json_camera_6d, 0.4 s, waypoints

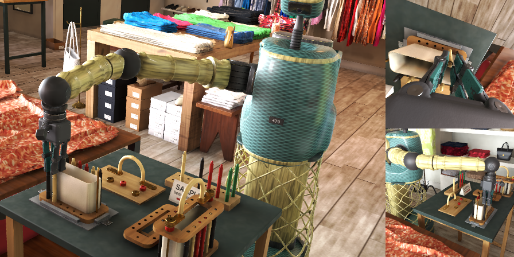R -411 110 1434, -10 93 36, -84 -28 48, 15. Base. Camera 801, 10 -93 -36
{"arm": {"position": [-0.411, 0.110, 1.434], "rotation": [-0.540, 0.250, -0.803, -0.835, -0.275, 0.476], "gripper": 0.015}, "base": [0.000, 0.000, 0.000]}

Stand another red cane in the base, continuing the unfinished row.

{"arm": {"position": [-0.398, 0.068, 1.420], "rotation": [-0.540, 0.250, -0.803, -0.835, -0.275, 0.476], "gripper": 0.020}, "base": [0.000, 0.000, 0.000]}
